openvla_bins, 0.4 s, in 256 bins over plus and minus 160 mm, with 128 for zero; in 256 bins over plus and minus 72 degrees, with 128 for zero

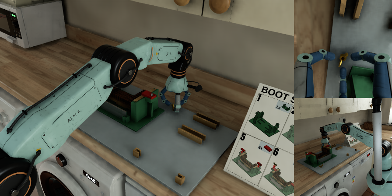R 117 37 1124, -2 85 53, -84 27 -47, 42, tips 0 -30 133, 25 15 132, -25 15 132. Base. Camera 658, 2 -85 -53

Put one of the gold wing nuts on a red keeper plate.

128 138 134 128 128 128 75 128 128 128 128 128 127 128 128 127 128 128 128
